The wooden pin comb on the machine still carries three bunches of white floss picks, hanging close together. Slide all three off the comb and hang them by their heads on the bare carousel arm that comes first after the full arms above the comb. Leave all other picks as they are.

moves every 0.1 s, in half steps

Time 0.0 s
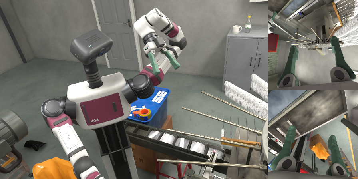C531 R452694328500600500403500475100e429658381 L524591433533570437578518560100e545586497

L500500500500500500495
L484512498501502504500
L459530496503504510489
L443546488507508515500
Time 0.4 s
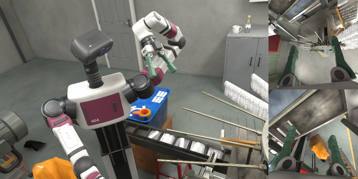C531 R452695328500600500403500475100e429658381 L518596432528573437578520559099e544585498

L435560480516512521486
L441566476523516523500
L452562474525518524500
L460558477525518524500
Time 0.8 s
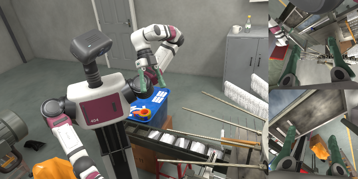C531 R451694328500600500403500475100e429658381 L506609427509585449581524554086e543581496

L464556481525516524500
L466552488525516526500
L465548491525518526500
L467546492523516525500
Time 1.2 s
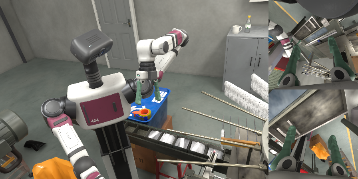C531 R452695328500600500403500475100e429658381 L499621424487593467582529549086e546578487

L470544493522514527500
L472542496519514528500
L474538497519514530500
L475538499519512530500
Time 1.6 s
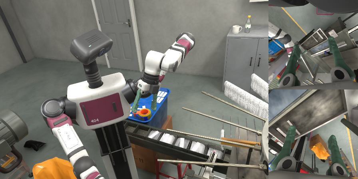C531 R452695328500600500403500475100e429658381 L493630423464592484580539546086e551580479

L474536501517510530500
L474534501516506531500
L478534503515504533500
L480534501513502535500
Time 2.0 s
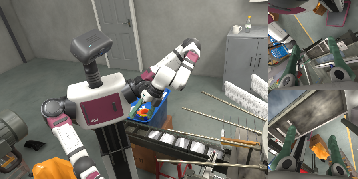C531 R451694328500600500403500475100e429658381 L487638424441581498570552548086e556586472

L485534501511500534500
L489536502509498533500
L490540503507494534500
L494546504507490534500
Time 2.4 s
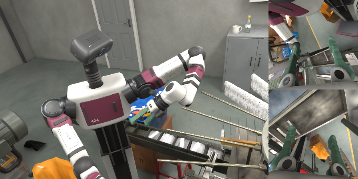C531 R452695328500600500403500475100e429658381 L485647424422562501552566554086e561596471

L500550506505486532500
L508560514502482529500
L515570523501480522500
L521572531499480515500
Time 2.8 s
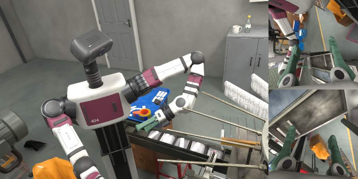C531 R452695328500600500403500475100e429658381 L488661428411544490529573561086e563604477

L519566535497484508500
L514552531497490501500
L507526515
L501508503499500497500
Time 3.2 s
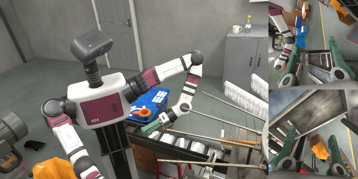C531 R452694328500600500403500475100e429658381 L491669433411542483523575562086e562605481

hold
hold
hold
L503504499501498498500
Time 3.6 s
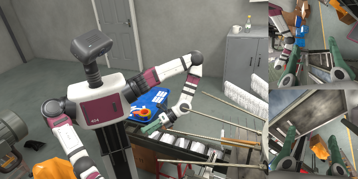C531 R452695328500600500403500475100e429658381 L491669433411542483524575562086e562605481

L509512493504492495500
L519520488506484489500
L530528481509474488500
L541536476510466484500
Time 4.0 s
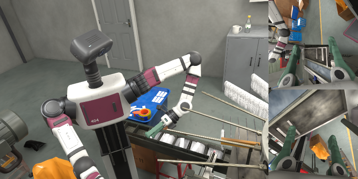C531 R452695328500600500403500475100e429658381 L496675430418550472519570569086e561607486

L553544472511456483500
L564546466510446484500e481538559
L577546464511436487500e474548565
L586544463508426490500e467556567
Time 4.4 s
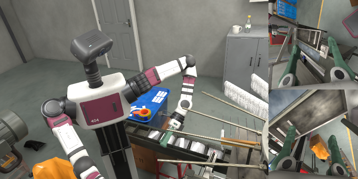C531 R452694328500600500403500475100e429658381 L511685422443561445494563577086e557616499

L598540466504418495500e459562566
L607534471499412502500
L609526480493406508500
L610518491484404513500
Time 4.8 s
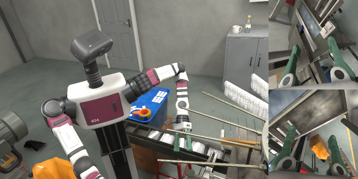C531 R452694328500600500403500475100e429658381 L535692416489557419444564553086e546631513

L606512502477404517500e428572544
L596506516469408521500e426570533
L584502526462414522500e422570527
L570500536458422523500
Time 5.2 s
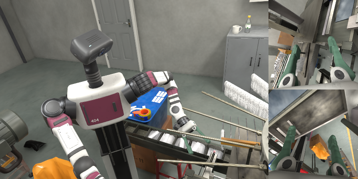C531 R452695328500600500403500475100e429658381 L555693420539538416419557488086e530648521

L555498541454430521500
L539498544453438519500
L525498541454446515500
L514496537455456511500
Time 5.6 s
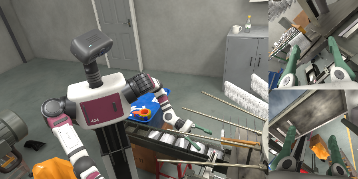C531 R452694328500600500403500475100e429658381 L563692430570517431430532437086e513661522

L505496532461466509500
L502498524468474507500
L499500519475480504500
L500498513484486503500
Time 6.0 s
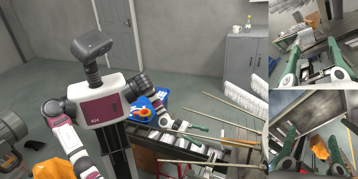C531 R452695328500600500403500475100e429658381 L563692435582506443442513419086e503667520

L500498506491494501500
L499500502
L500502500500500500500
L500500500
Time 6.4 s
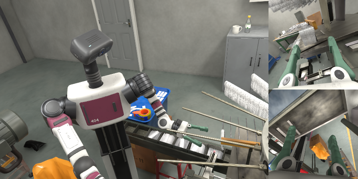C531 R452695328500600500403500475100e429658381 L563692435583505444444511418086e502668519

hold
L504500499
L517504494498496495500
L531510490494490487500
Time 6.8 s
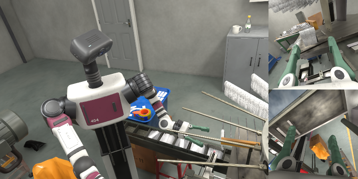C531 R451694328500600500403500475100e429658381 L566692435584501446446511417086e503669518

L543512488492486482500
L548508486490486479500
L543506486490484479500
L538502488490484479500
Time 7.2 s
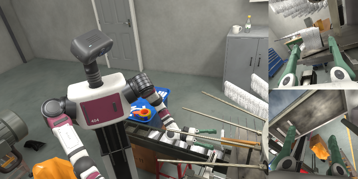C531 R452695328500600500403500475100e429658381 L575694432588484456458512410086e510676508

L531500490490486479500
L527496491492488482500
L531494490495490490500
L536494490
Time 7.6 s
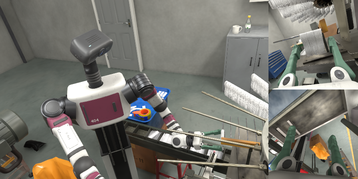C531 R452695328500600500403500475100e429658381 L583693429589472464466512407086e515681499

L534492489500498500500
L527492491
L513496494
hold
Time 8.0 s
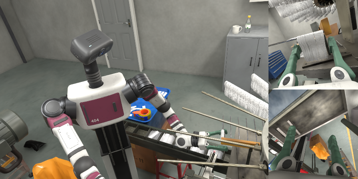C531 R452695328500600500403500475100e429658381 L587692427589472465467512406086e520681497

hold
L497500501500500500470
hold
hold
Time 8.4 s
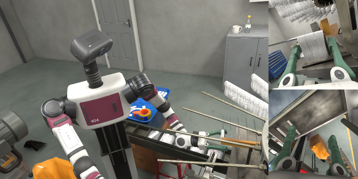C531 R452695328500600500403500475100e429658381 L587692427589472465467512406083e519681497

hold
hold
hold
hold
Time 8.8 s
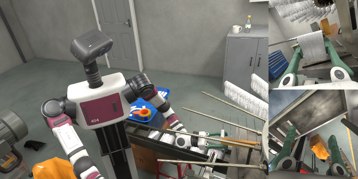C531 R452695328500600500403500475100e429658381 L587692427589472465467512406059e519681497

hold
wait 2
L506494517
L514490537
L521488554
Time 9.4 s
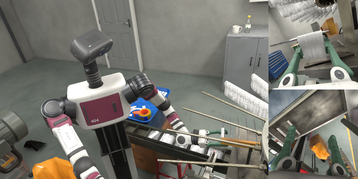C531 R452695327500600500403500475100e429658381 L589691431589473464466512407059e521678500

L523486564
L525486567
L527490567
L527492567
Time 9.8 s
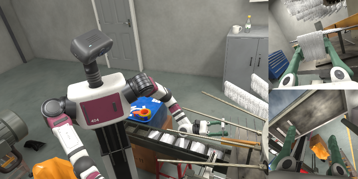C531 R452694328500600500403500475100e429658381 L594689446589473464466512407059e525669509

L525492567
L525490567
L525492567
L523492566
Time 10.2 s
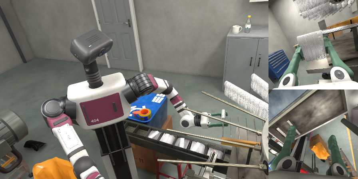C531 R452695328500600500403500475100e429658381 L600687460589473464466512407059e528660515

L515490563
L488486551500498500500
L457480535498494499500
L432470518499486497500
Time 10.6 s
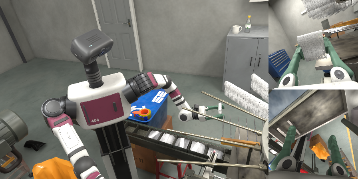C531 R452695328500600500403500475100e429658381 L598684472590473466468511406059e526653521

L418458504498478495500
L418450491498472495500
L425446485498468495500
L435448480496466494500
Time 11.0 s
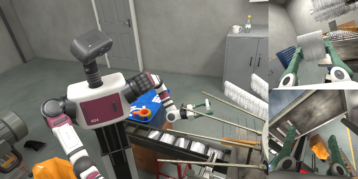C531 R451694328500600500403500475100e429658381 L580673471594470485488510401059e513656525

L444450478496464494500
L451450478496464492500
L453448476496464492500
L456446475496466494500
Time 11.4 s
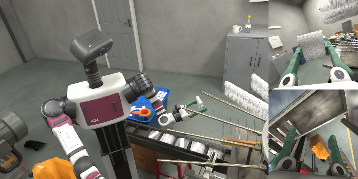C531 R452694328500600500403500475100e429658381 L569662467593466513516507402059e503671516

L458446476498466495500
L458442474498464493500
L459436468498464493500
L461428462498466495500
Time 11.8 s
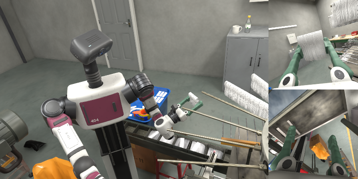C531 R451694328500600500403500475100e429658381 L559649461585464538542504409059e503686496

L464422459498470495500
L473424458498476495500
L484430458499484497500
L494444464501492498500
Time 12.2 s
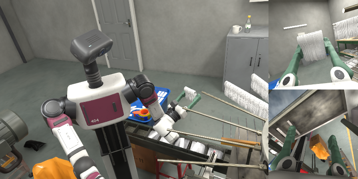C531 R452695327500600500403500475100e429658381 L553633451576464554558501418059e516691467

L505458470
L512474473
L515484476
L510492484
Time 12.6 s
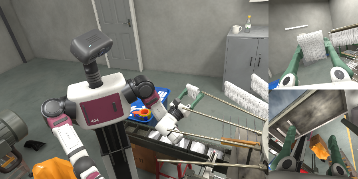C531 R452695328500600500403500475100e429658381 L555627445575463554559501419059e524688456

hold
L498500499500500500500
hold
hold
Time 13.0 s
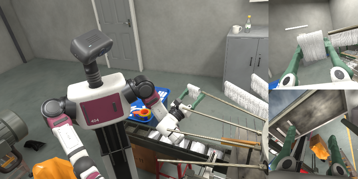C531 R452695328500600500403500475100e429658381 L555626444575463555559501419059e524688455

hold
L507502494
L512502485
L513500483
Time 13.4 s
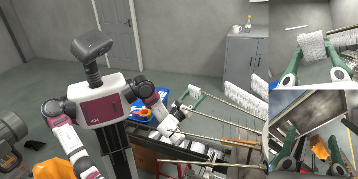C531 R452694328500600500403500475100e429658381 L557627443575463554559501419059e525688455

L513500483
L515500478
L519500473
L522500470
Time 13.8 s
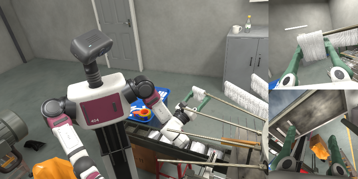C531 R452694328500600500403500475100e429658381 L560627438575463555559501419059e528686452

L522500468
L523500466
L523500466
L521500467
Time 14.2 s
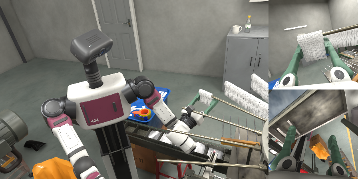C531 R452695328500600500403500475100e429658381 L565627430575463555559501419059e531683447

L520500469
L519502473
L517506476
L509506486
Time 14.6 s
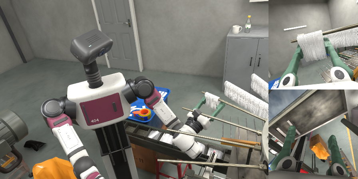C531 R452695328500600500403500475100e429658381 L569627424575463555559500419059e532682443

L503502497
hold
hold
hold
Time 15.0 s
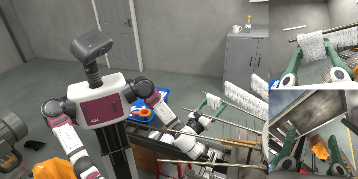C531 R452695328500600500403500475100e429658381 L570628423575463554559501419059e532681442

hold
hold
L500500500500500500528
hold
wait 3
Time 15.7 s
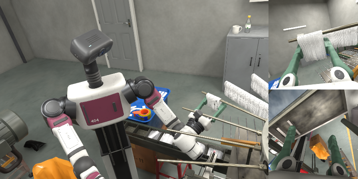C531 R452695328500600500403500475100e429658381 L570628423575463554559501419061e532682442

hold
hold
hold
hold
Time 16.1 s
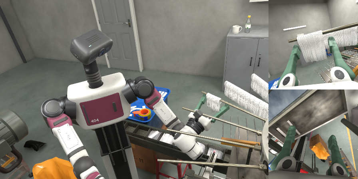C531 R452695328500600500403500475100e429658381 L570628423575463554559501419087e532682442

hold
L491504495
L476512483
L463524474
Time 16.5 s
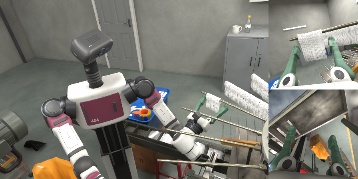C531 R452694328500600500403500475100e429658381 L568629422575463554559501419087e529683441

L454536468
L450544469
L452552474
L460552481
